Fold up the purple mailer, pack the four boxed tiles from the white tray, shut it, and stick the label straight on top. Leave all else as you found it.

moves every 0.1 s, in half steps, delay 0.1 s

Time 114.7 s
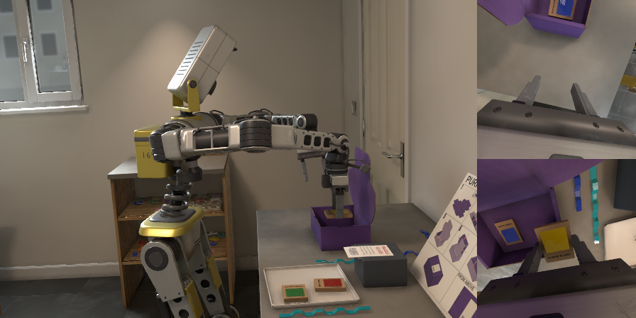C510 R571615627500600500500500400057e512546589 L566607711508596474400509501060e520558785

R511532537
R503524510
hold
R500500500
hold
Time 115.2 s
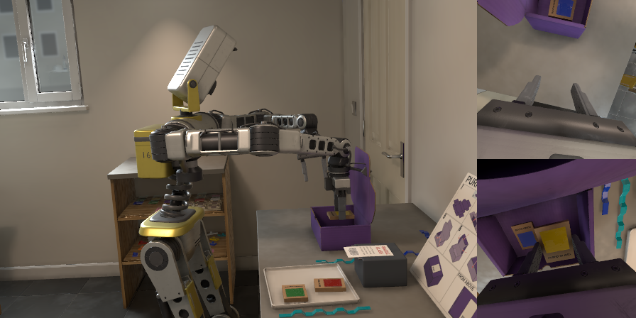C510 R574620638500600500501500400057e516551599 L566607711508596474400509501060e520558785

R500504500
R500530500e503512506
R500560500e501528510
R500580502e504538516
R500582502
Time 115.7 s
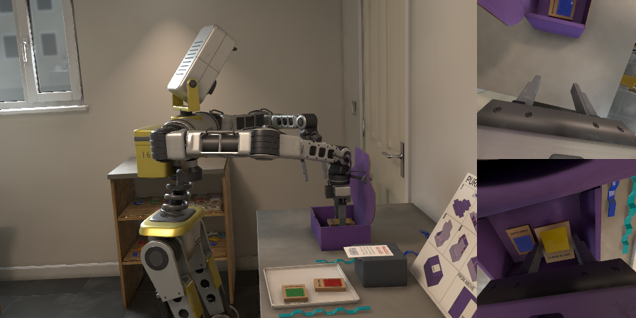C510 R574631639500600500500500400057e516556601 L566607711508596474400509501060e520557785

R500560500
R500534500
R500514500
R500504500500500500511
hold
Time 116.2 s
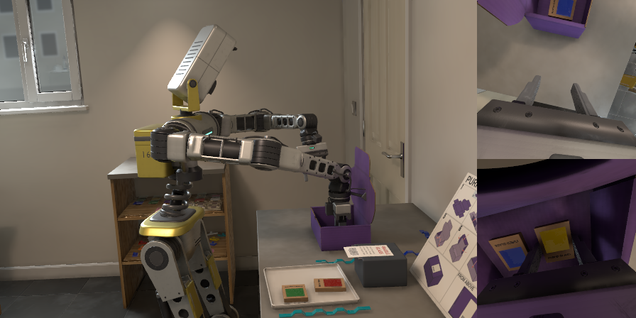C510 R574640639500600500501500400057e516561603 L566607711508596474400509501060e520557785

hold
hold
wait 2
R500446500
R497394496
R487376480e488422457
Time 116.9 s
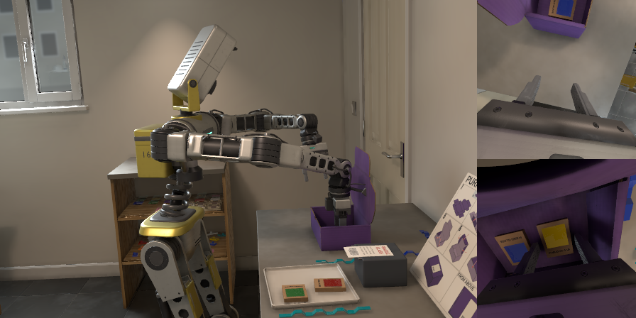C510 R575633639500600500500500400068e516559602 L566607711508596474400509501060e520558785

R472396457500502500500
R463434422
R460470394500504502500
R464494378500504502500e446490412
R469502375500504500505e443494421
